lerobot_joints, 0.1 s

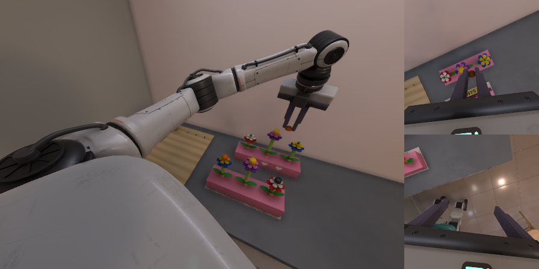R joints -29 130 54 112 128 -92 51, 366 -246 339, 0 0 -100, 0 -100 0, 128. L joints 88 23 -67 66 67 -100 47, 639 191 244, 27 5 -96, 18 -98 0, 19. Torso joints 391. Base. Head 51 40. Camera 124 66 550, 48 60 -64, 78 -63 0
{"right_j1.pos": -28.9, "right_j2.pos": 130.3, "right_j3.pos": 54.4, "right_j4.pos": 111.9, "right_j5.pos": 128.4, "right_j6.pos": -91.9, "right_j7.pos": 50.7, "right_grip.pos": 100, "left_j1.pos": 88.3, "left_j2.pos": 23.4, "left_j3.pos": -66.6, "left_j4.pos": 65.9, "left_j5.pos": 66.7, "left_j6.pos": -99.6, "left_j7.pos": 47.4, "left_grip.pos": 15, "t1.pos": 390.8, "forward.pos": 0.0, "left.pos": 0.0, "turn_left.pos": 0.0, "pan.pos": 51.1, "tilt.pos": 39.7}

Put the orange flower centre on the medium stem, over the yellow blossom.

{"right_j1.pos": -28.9, "right_j2.pos": 130.3, "right_j3.pos": 54.5, "right_j4.pos": 111.9, "right_j5.pos": 128.5, "right_j6.pos": -91.8, "right_j7.pos": 50.7, "right_grip.pos": 100, "left_j1.pos": 89.2, "left_j2.pos": 15.5, "left_j3.pos": -67.5, "left_j4.pos": 54.0, "left_j5.pos": 64.9, "left_j6.pos": -95.0, "left_j7.pos": 40.8, "left_grip.pos": 0, "t1.pos": 390.7, "forward.pos": 0.0, "left.pos": 0.0, "turn_left.pos": 0.0, "pan.pos": 51.0, "tilt.pos": 39.7}
